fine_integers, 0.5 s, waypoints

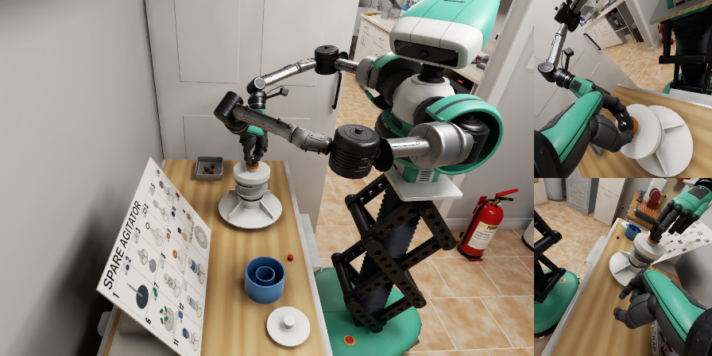R 450 -190 139, -21 4 -98, 17 99 0, 8, tips 15 30 124, 15 63 125, 6 43 74, -10 40 66, -22 39 60. L 510 22 213, 1 0 -100, 58 81 0, 23, tips 17 -28 124, 24 -66 125, 6 -66 125, -10 -43 56, -22 -42 51. Base. Camera 570 923 751, -10 -83 -56, -99 8 6
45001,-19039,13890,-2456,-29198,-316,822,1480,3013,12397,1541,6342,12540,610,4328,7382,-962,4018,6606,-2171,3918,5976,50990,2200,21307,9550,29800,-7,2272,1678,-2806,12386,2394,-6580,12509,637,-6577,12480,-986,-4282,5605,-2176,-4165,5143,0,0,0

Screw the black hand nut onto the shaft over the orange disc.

45024,-19023,13855,-2454,-29187,-329,828,1478,3005,12399,1457,6383,12519,604,4323,7386,-962,4021,6583,-2159,3917,5984,50930,2138,21179,14767,27711,-28,796,1571,-5101,11586,2207,-5546,12165,534,-5474,11980,-999,-4225,5621,-2176,-4165,5043,-7,4,-1
